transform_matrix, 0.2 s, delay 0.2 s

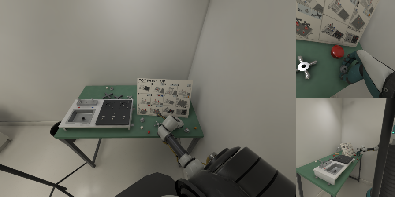R 367 -439 818, 1 0 -100, 31 -95 0, 27, tips 15 24 125, 24 67 125, 6 65 125, -10 40 66, -21 39 59. Base. Head -30 44. Camera 61 -46 1568, 62 -36 -70, -50 -87 0
matrix: 0.952 0.305 0.005 0.367 0.305 -0.952 0.000 -0.439 0.005 0.002 -1.000 0.818; gripper: 0.027; thumb: 0.015 0.024 0.125; index: 0.024 0.067 0.125; middle: 0.006 0.065 0.125; ring: -0.010 0.040 0.066; little: -0.021 0.039 0.059
base: 0.000 0.000 0.000
head: -0.525 0.767

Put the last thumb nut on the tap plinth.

matrix: 0.952 0.305 0.006 0.366 0.305 -0.952 0.000 -0.438 0.005 0.002 -1.000 0.821; gripper: 0.009; thumb: 0.016 0.036 0.122; index: 0.023 0.061 0.124; middle: 0.006 0.064 0.124; ring: -0.010 0.040 0.062; little: -0.020 0.039 0.056
head: -0.523 0.767
